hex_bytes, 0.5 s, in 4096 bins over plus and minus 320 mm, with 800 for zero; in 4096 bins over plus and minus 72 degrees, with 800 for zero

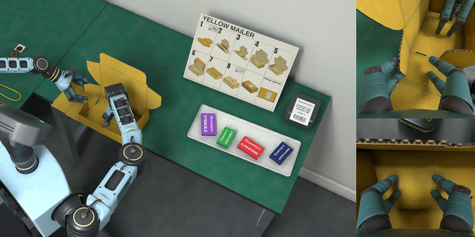R -173 1675 975, 0 100 0, -89 0 46, 67, tips 18 -43 131, 19 41 131, -19 41 131, -19 -40 131. L -323 1656 1109, 75 65 -14, -17 0 -98, 51, tips 18 33 131, 19 -34 131, -19 -33 131, -19 33 131. Base. Camera 1692, 4 86 51, 100 -4 0

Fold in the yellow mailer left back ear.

8008008008008008007B98007EE8068008308078008318078007D980788C9808AD7C88018338F7800800800800800800800800800800800800800800800
